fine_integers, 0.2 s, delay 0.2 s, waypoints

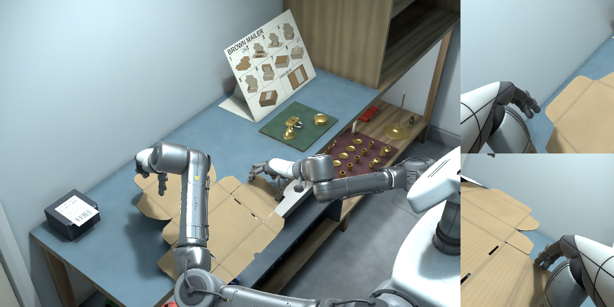R 674 -201 28, 35 13 -93, 94 0 35, 88, tips 10 -1 134, 26 104 136, 7 103 135, -11 44 71. L 834 116 204, 15 -4 -99, -95 25 -16, 78, tips 11 -4 134, 25 -98 135, 7 -98 135, -11 -43 71. Base. Camera -102 887 1289, 49 -59 -64, -78 -63 -2
67353,-20086,2780,20472,21039,5196,8790,1019,-72,13396,2550,10353,13588,688,10322,13545,-1108,4361,7102,83353,11553,20428,-18535,24070,-1953,7752,1099,-424,13401,2547,-9824,13544,699,-9768,13516,-1086,-4333,7114,0,0,0

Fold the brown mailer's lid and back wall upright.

67071,-20057,2180,19154,19917,6933,9279,919,-463,13308,2533,10302,13614,671,10570,13550,-1109,4315,7195,89803,5197,20428,-18530,23842,-2094,7176,1108,-480,13301,2549,-9785,13547,699,-9568,13516,-987,-4336,7131,-20,-105,4
